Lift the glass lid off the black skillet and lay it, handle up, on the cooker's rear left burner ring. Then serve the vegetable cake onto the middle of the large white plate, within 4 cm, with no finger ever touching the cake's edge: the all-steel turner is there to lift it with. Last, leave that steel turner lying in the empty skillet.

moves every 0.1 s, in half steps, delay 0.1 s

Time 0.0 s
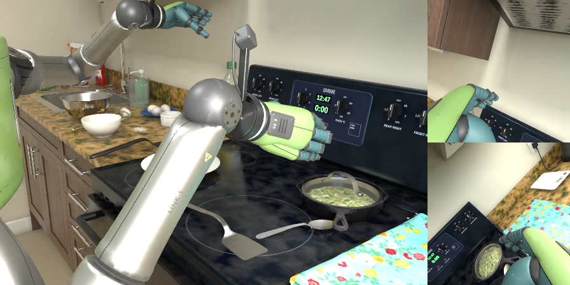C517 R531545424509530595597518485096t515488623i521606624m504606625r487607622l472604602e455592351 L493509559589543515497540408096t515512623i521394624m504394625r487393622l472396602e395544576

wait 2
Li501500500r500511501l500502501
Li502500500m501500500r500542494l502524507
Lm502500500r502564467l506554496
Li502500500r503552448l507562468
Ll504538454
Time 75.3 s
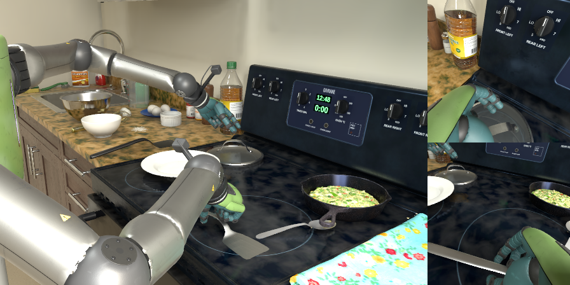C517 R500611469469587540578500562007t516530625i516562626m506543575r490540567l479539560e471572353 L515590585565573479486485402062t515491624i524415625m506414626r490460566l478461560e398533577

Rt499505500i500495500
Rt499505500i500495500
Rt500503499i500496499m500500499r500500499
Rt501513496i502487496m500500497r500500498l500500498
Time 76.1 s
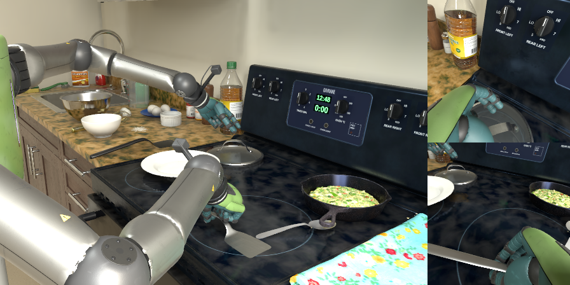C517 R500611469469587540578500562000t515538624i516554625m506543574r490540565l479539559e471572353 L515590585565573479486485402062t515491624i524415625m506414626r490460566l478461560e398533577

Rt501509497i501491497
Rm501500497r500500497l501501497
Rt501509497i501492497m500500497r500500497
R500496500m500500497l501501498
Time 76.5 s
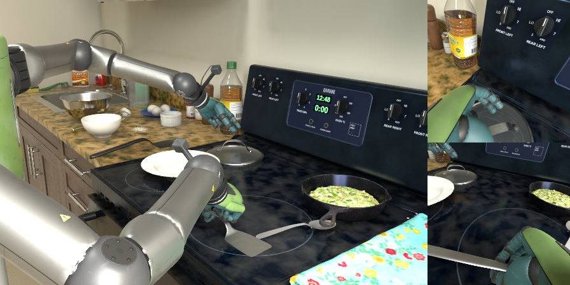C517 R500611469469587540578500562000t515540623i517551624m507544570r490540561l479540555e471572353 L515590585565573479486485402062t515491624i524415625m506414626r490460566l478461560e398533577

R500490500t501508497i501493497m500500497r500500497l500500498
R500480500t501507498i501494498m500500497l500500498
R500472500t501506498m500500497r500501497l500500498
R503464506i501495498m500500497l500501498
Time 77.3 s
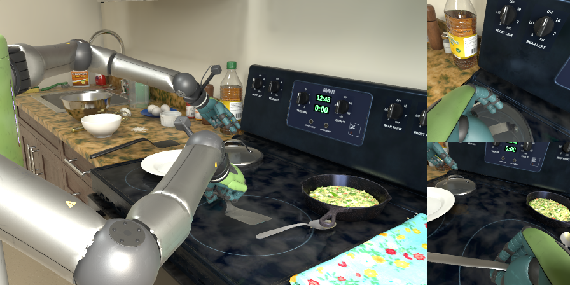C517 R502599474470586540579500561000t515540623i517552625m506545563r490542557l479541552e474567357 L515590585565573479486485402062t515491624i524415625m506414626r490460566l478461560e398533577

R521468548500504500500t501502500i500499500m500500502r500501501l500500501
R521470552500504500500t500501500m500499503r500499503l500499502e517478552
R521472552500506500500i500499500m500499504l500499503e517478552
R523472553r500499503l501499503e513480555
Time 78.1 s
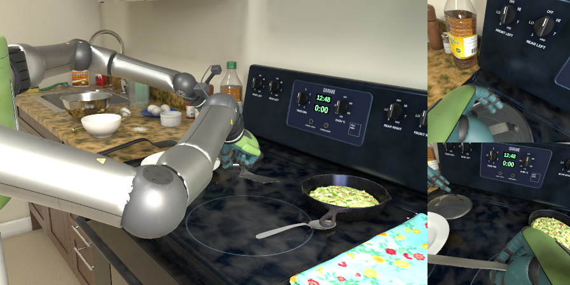C517 R512586496472587541583500555000t515538624i516553626m506544570r490541562l479540556e480559381 L515590585565573479486485402062t515491624i524415625m506414626r490460566l478461560e398533577

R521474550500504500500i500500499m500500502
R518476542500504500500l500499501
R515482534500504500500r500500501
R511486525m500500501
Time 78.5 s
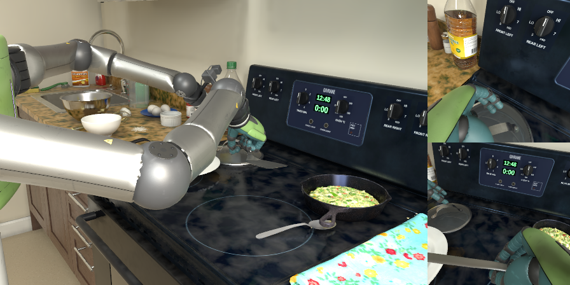C517 R516581505473587542585501553000t515538624i516553625m506544572r490541564l478539558e480555392 L515590585565573479486485402062t515491624i524415625m506414626r490460566l478461560e398533577

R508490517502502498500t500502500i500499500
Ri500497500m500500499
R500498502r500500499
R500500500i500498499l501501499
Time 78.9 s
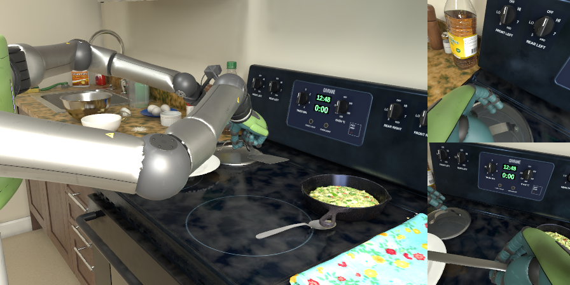C517 R517580508474587543585500553000t515538624i516553626m507544571r490541564l478539558e480554395 L515590585565573479486485402062t515491624i524415625m506414626r490460566l478461560e398533577

Ri500498499
Ri500499500 Lt500499500i500501500m500502500
Rt500501499 L500492500
Ri500499500m500500501r500500501l500499501 L500482500
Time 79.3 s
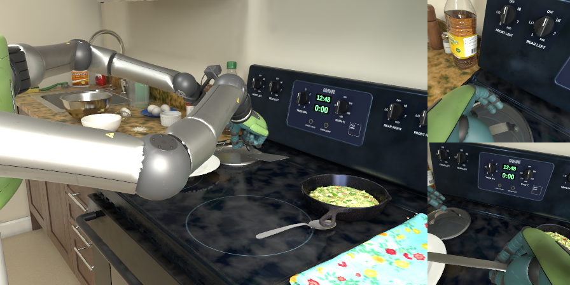C517 R517580508474587543585499552000t515539624i516554626m507544571r490541563l479540557e480554395 L515590585565573479486485402060t515491624i524416625m506415626r490460566l478461560e398533577

L500464498
Rt500501500 L499448494
L496438484502502500500e490482501
Rm500500501 L494436473504504499500
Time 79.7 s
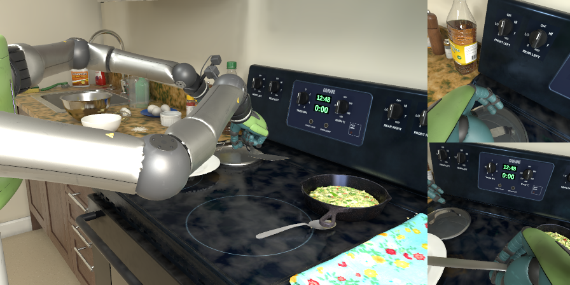C517 R517580508474587543585500552000t514538624i516554626m507544572r490541564l479539558e480554394 L515580583565573479485485402060t515491624i524416625m506416626r490460566l478461560e396530577

Rl500500501 L492448459508510501500
L489466449512514500500
Rr500500501 L488486443514518500500
L487498435518524500500
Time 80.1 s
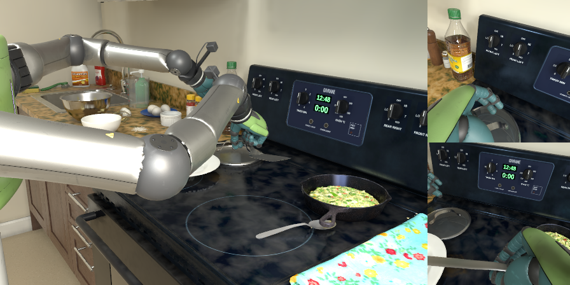C517 R517580508474587543585500553000t514538624i516554626m507544573r490541564l478539559e480554394 L512571573563575479476493403060t515491624i524416625m506416626r490460566l478461560e393529577

Ri500499500 L487506433520526499500
L487508433520526499500
L487510433518526500500
L487508433518528500500
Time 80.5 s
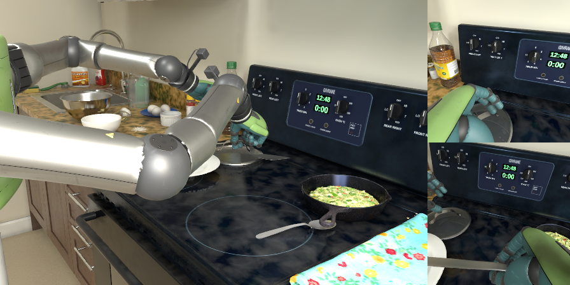C517 R517580508474587543585500552000t514538624i516554626m506544573r490541565l478539559e480554394 L509573558559578479457508410060t515491624i524416625m506416626r490460566l478461560e392531577

L487508433520528499500
L487508433520526499500
L487508433520526499500e508494499
L487508433520526501500
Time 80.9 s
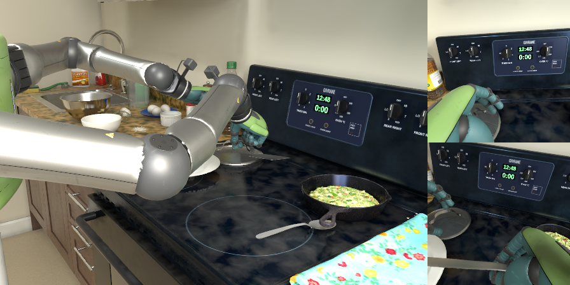C517 R517580508474587543585500552000t514538624i516554626m506544573r490541565l478539559e480554394 L506575543555581480441522423060t515491624i524416625m506416626r490460566l478461560e392531577

L488506439518524500500
L489508447514520500500
L491506463510516501500
L495504475508510501500
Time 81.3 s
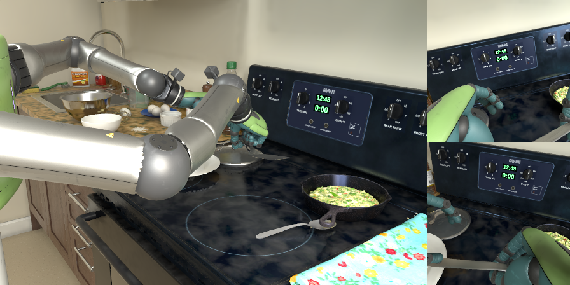C517 R517580508474587543585500552000t514538624i516554626m506544573r490541565l478539559e480554394 L504576532552583481430530436060t515491624i524416625m506416626r490460566l478461560e395531577

hold
L499500496500502500500
L500500500
hold
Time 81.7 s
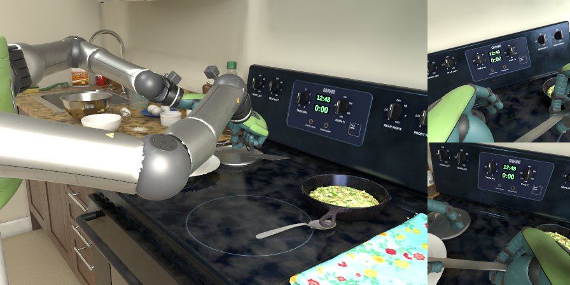C517 R517580508474587543585499552000t514538624i516554626m506544573r490541565l478539559e480554394 L503577530552584481428531438060t515491624i524416625m506416626r490460566l478461560e395531577

hold
Lt510495501i500493500m500497500r500500501
Lt537476497i501480497m500485501r500502510l500500502
Lt553452482i502454483m500461497r497482544l498496524
Lt544433464i502454477m499444484r493433551l489467544
Lt509428454i501468480m498454481r493399522l485429531
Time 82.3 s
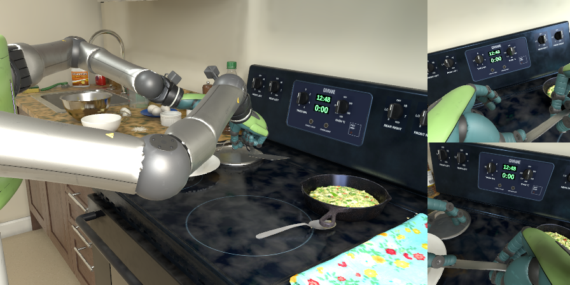C517 R517580508474587543585499552000t514538624i516554626m506544573r490541565l478539559e480554394 L503577531552584481428531438059t561460617i525383617m506389626r489456595l476462574e395531577

Lt485447463i501487489m498474484r495418493l485423503
Lt485475483i501493493m499487489l488451485
Lt492494497i500501501m500495495r500487489l497484489
Lt501501502i498522511m500512508r501501500l498496495
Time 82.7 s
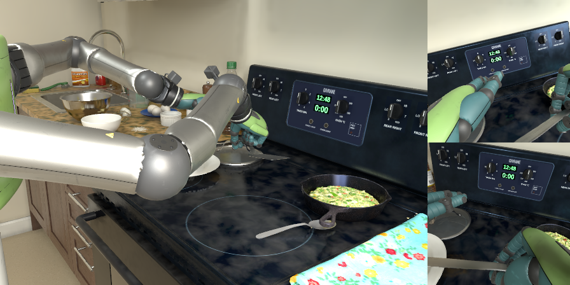C517 R517580508474587543585499552000t514538624i516554626m506544573r490541565l478539559e480554394 L503577531552584481428531438028t559398575i527360600m504349605r482361603l462381590e395531577

Lt503504503i497545511m500541515r502525511l501510506
Lt504506504i497550502m500553509r503549510l504531509
Lt507506503i498536493m500549496r503550499l506540505
Lt501502502r502534494l505534497
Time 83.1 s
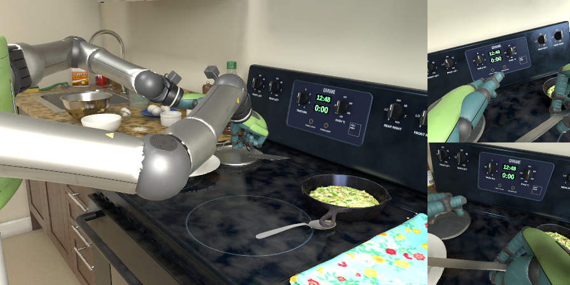C517 R517580508474587543585499552000t514538624i516554626m506544573r490541565l478539559e480554394 L503577531552584481428531438000t563403578i523409610m504396618r485397614l464402598e395531577

Lt500501502l503519495
Lt502502501m500504498r500506498
Lt501501500l501505497
L501506496
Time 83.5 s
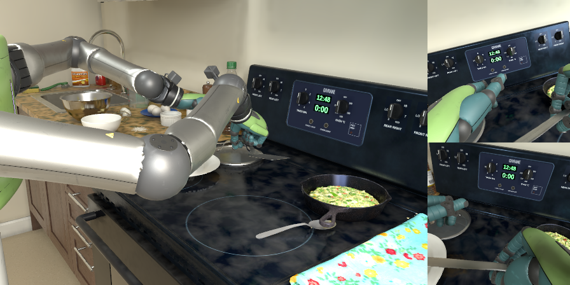C517 R517580508474587543585499552000t514538624i516554626m506544573r490541565l478539559e480554394 L503577531552584481428531438000t565405580i523419605m504415611r487421607l468429593e395531577

L503516492
L506530487498498502500
L507540481499496504500
L509546477498496502500
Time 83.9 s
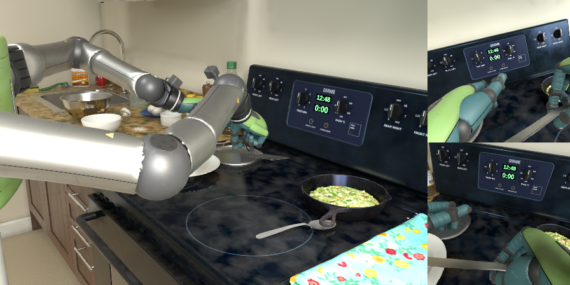C517 R517580508474587543585499552000t514538624i516554626m506544573r490541565l478539559e480554394 L504581528551584481428529437000t565404580i523420605m504416611r486421606l469431591e400532576

L509548477498498502500e541504490
L509542481498498502500
L512534482
L510532485
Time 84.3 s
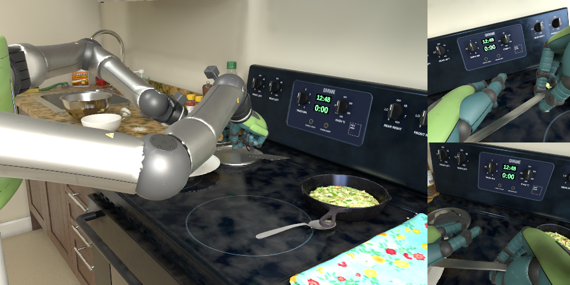C517 R517580508474587543585499552000t514538624i516554626m506544573r490541565l478539559e480554394 L506591524550585481429528435000t565404580i523420605m504416611r486421606l469431591e408533574

L510528486
L509520489
L505514493
L504508497
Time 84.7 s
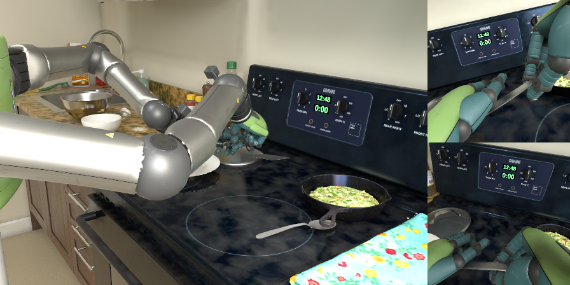C517 R517580508474587543585499552000t514538624i516554626m506544573r490541565l478539559e480554394 L509597521550585482429528435000t565404580i523420605m504416611r486421606l469431591e412535573

hold
hold
hold
Li500512494m500513493r501513493l501510494
Li500513493m500514492r501514492l501511494
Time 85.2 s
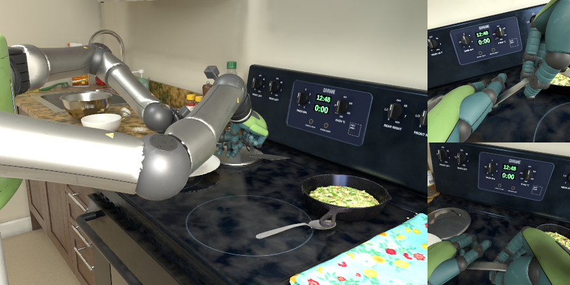C517 R517580508474587543585499552000t514538624i516554626m506544573r490541565l478539559e480554394 L509597521550585482429528435000t565404580i523420605m504416611r486422606l469432590e413535572

Li500512492m500514492r501513492l501510493
Li500510491m500512490r501511490l501508492
Li500509491m500511490r500510490l501507491
Li500508490m501509489r500508489l501506491
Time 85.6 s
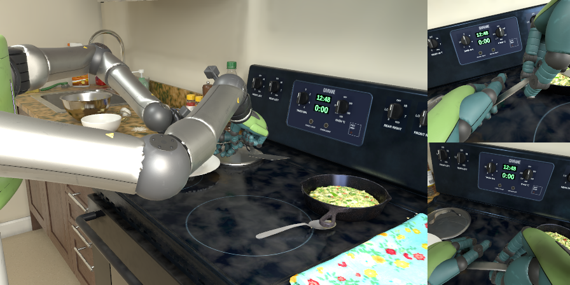C517 R517580508474587543585499552000t514538624i516554626m506544573r490541565l478539559e480554394 L509597521550585482429528435000t565404580i523437594m504435598r488440593l470445580e413535572

Li500507490m501507489r500507489l500505491
Li500506490m500506489r500506489l500504491
Li500506490m500507488r500506489l500504491
Li500506489m500507488r500506488l500504491
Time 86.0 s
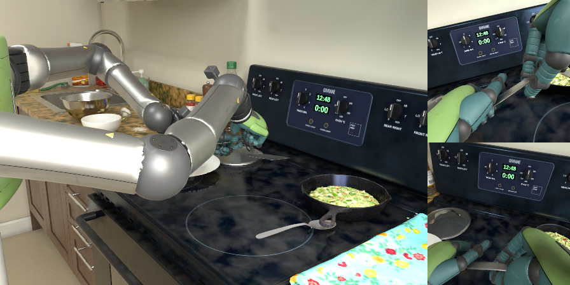C517 R517580508474587543585499552000t514538624i516554626m506544573r490541565l478539559e480554394 L509597521550585482429528435000t565404580i523446581m505445584r488449579l471452568e413535572

Li500505489m500506488r500505488l500503491
Li500500501m500500501r500500501l500500501
Lt499499500i500500501m500500501r500500501l500500501
Rt501501500 Lt497499499i500499500m500499500r500499500l500500501
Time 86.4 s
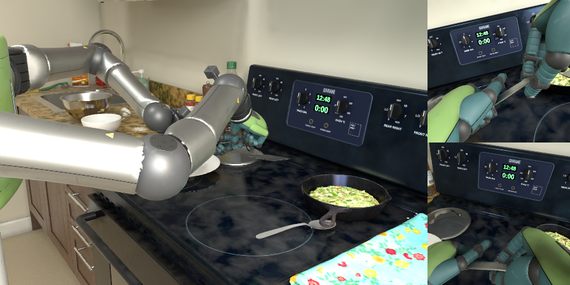C517 R517580508474587543585499552000t514538624i516554626m506544573r490541565l478539559e480554394 L509597521550585482429528435000t565404580i523450573m505451575r488454571l471455562e413535572

Li500500499m500500499r500500499l501500500
Lt498499500i500500498m500500498r500500499l500500499
Lt495498499i500500498m500500498r500500499
Lt494497499i500500498
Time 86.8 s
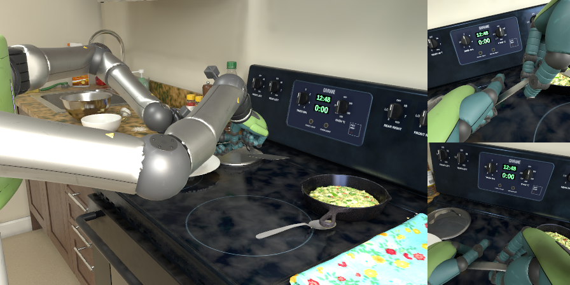C517 R517580508474587543585499552000t515538625i516554626m506544573r490541565l478539559e480554394 L509597521550585482429528435000t561403579i523450571m505450574r488453570l471455562e413535572

Lt496498499i500500498m500500497r500500498l500500499
Lt497499499i500500498m500500497r500500498
Li500500498r500500498l500500499
Li500500498m500500497r500500498l500500499
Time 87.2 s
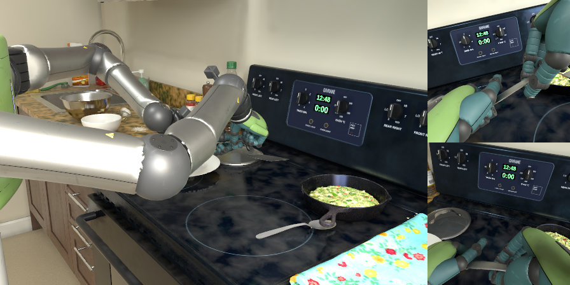C517 R517580508474587543585499552000t515538625i516554626m506544573r490541565l478539559e480554394 L509597521550585482429528435000t556400578i523450569m505450570r488453567l471455561e413535572

Lt499500500i500500498r500500498
Rt500501500 Li500500498m500500497r500500498l500500499
Rt500501500i500499500 Li500500498r500500498
Rt500499500i500501500 Li500500498m500500498r500500498l500500499
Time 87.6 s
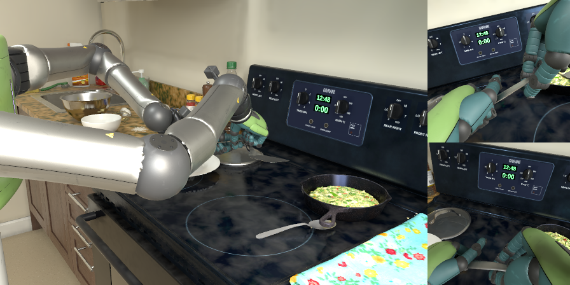C517 R517580508474587543585499552000t515537625i516554626m506544573r490541565l478539559e480554394 L509597521550585482429528435000t555400578i523450567m505450567r488453565l471455560e413535572

Rt500498500i500502500 Li500500498m500500498r500500498
Rt500497500i500502500 Li500500498m500500498r500500498l500500499
Rt500498500i499505500 Li500500498m500500498r500500498
Rt501494499i498514500 Li500500498m500500498r500500498l500500499
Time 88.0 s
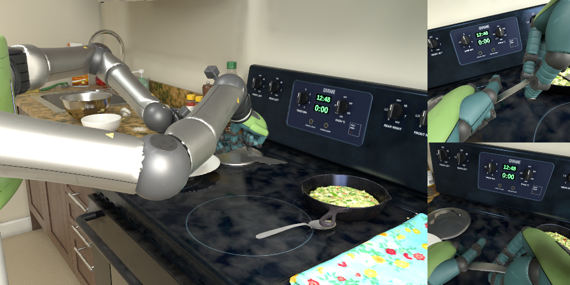C517 R517580508474587543585499552000t514534625i516554626m506544573r490541565l478539559e480554394 L509597521550585482429528435000t555400578i523450565m505450565r488453563l471455559e413535572

Rt501489499i498520497m500500501r500500501 Li500500498m500500498r500500498
Rt501487500i499522498l500500501 Lm500500498l500500499
Rt500491500i500509499 Lr500500499
Rt500496500 Lt502500500r500500499
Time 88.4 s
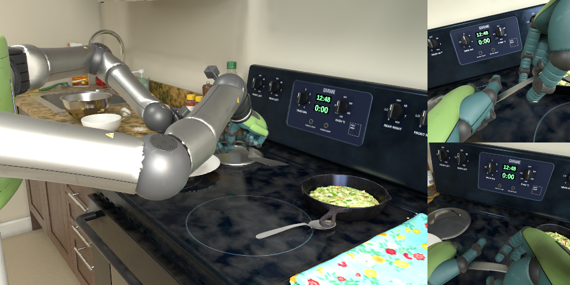C517 R517580508474587543585499552021t515523625i515575625m507544574r490541566l478539559e480554394 L509597521550585482429528435000t555400578i522451564m505451563r488453561l471455558e413535572

Rm500500501 Lt504501501
Ri500498500 Lt507503501r500500499
Lt508504502m500500498
Lr500500499
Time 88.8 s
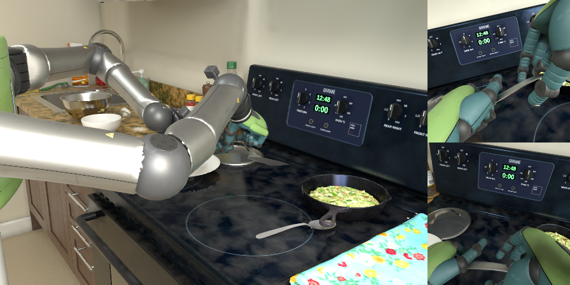C517 R517580508474587543585499552022t515521624i515573625m507543574r490541566l478539560e480554394 L509597521550585482429528435000t560402579i522451564m505451563r488453560l471455558e413535572

hold
Lr500500499
R500496500t500495500i500505500
R503488495t500489500i500510500 Lm500500498r500500499
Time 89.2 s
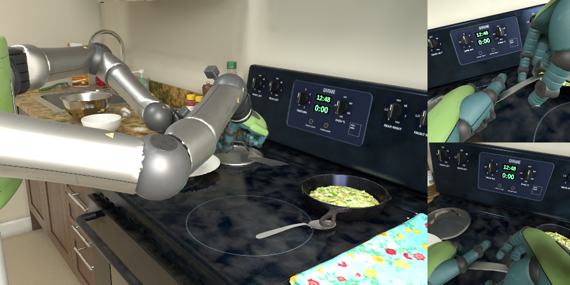C517 R517579508474587543585500552026t515519624i515575625m507543574r490541566l478539560e480554394 L509597521550585482429528435000t565405580i522451564m505452562r488454559l471455558e413535572

R505476491t500489500i500511500
R508464483500502500500i500507500e508476485
R508456469500504502500 Lr500500499
R503454451502508502500
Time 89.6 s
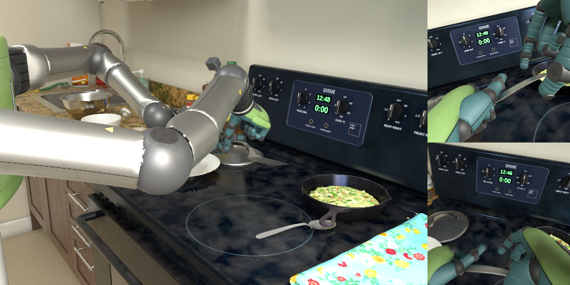C517 R518571502474586544586500551039t515510624i515584625m507544574r490541566l478539560e482550391 L509597521550585482429528435000t565405580i522451564m505453561r488454558l471455558e413535572

R495460434506514501500 L502496502m500500499
R489472417508520501500 L511492509504500501500r500500499
R483486407510524503500 L523484517508502503500
R481490402510526503500e488516397 L538474529515504504500m500500499e513478494
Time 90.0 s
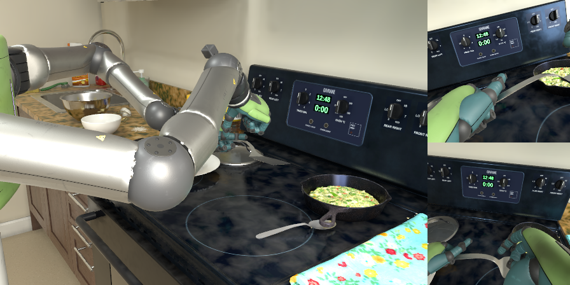C517 R516566487481583552592498538040t515509624i515584625m507544574r490541566l478539560e482551373 L511596523549586484428529436000t565405580i522451564m505453560r488455558l471455558e413534572

R476490400510526503500e482514397 L552464543519504506500i501500500m500500501r500500501e521470491
R476492400510526503500e474516401 L563458550523504507500
R478494400510526503500e469516403 L570456555525504509500m500499500
R478492398510526503500 L575452559527504508500i500500499
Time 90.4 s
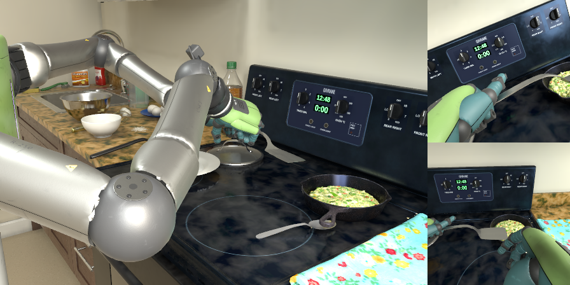C517 R511564465491578562598496519040t515509624i515584625m507544574r490541566l478539560e476555350 L524587534544590497425535444000t565405580i523451564m505453561r488455559l471455558e419527570

R478492400510526503500 L573452559527504508500
R476492400510526503500 L572454557527504508500
R476492400510524503500 L570456553527504508500i500499497m500499497r500499497l500500499e543470472
R478492400510524503500 L563460546527504508500e544468468
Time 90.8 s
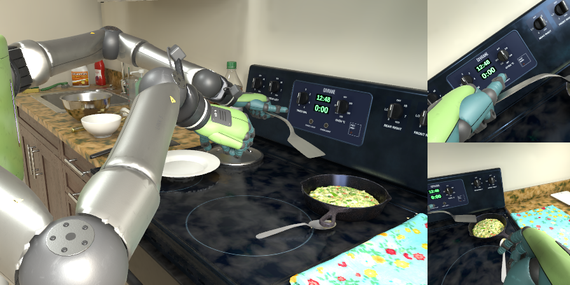C517 R506562443503573568600497499040t515509624i515584625m507544575r490541566l478539560e466557331 L540577547537592514420540455000t565405580i523451564m505453560r488454558l471455557e427521564

R479494406510524503500 L555466533528504510500
R481494418510522503500e440486429 L543478516528502512500m500499497l500500499
R485494431508518503500 L531486502528502514500i500500498r500499498
R490496453504512501500 L519494491524500515500
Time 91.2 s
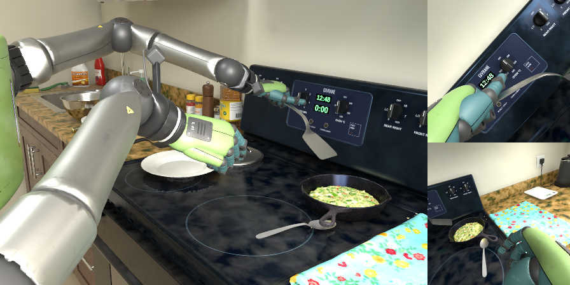C517 R502560425514567573598499482040t515509624i515584625m507544575r490541566l478539560e453555315 L550572552529590532415540465000t565405580i523451563m505453558r488455557l471455556e437516556

R492498473502508502500 L513496488520500511500m500499497l500500499
R498500488 L507500489513500508500i500500498r500499498
L503500494509500505500
Lm500499497l500500499
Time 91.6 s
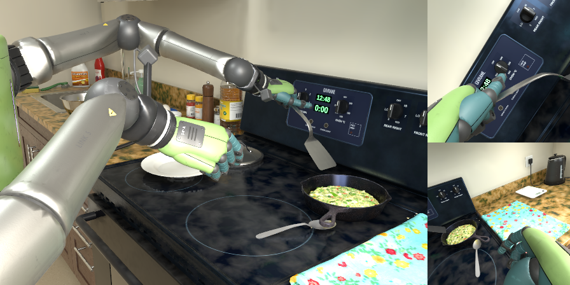C517 R502560421516567573598500478040t515509624i515584625m507544575r490541566l478539560e450554312 L551572550523587543412538470000t565405580i523452562m505454557r488455555l471455555e441515552

Li500500498r499499498
hold
Ll500500499
L502498498500500500500i500500498m500499497r500499498
L505494491505500503500
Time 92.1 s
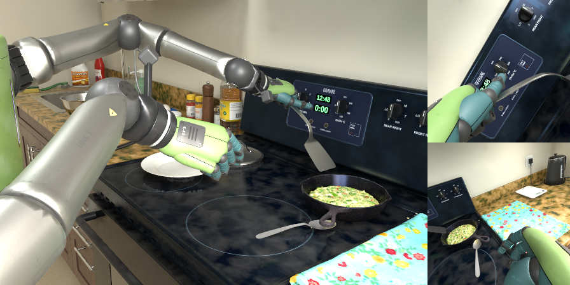C517 R502560421516567573598500478040t515509624i515584625m507544575r490541566l478539560e450554312 L551572550523587543412538470000t565404580i523452562m505454556r487456554l471455554e442515551

L508490485511500509500l500500499
L515482476520498513500r500499498
L520478469524498517500i500500498
L521478465527500519500r500499498e540500450
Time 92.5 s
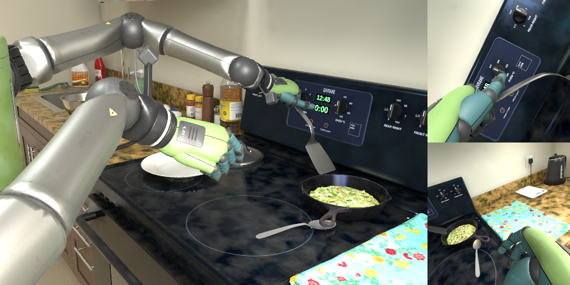C517 R502560422516567573598500478040t515509624i515584625m507544575r490541566l478539560e450554313 L554569546516584553410534473000t565404580i523452561m505454556r488456553l471455553e448513544

L520480467527500519500r500499498l500500499
L520480469527500519500
L520480467527500519500i500499498r500499498
L520480467527500519500
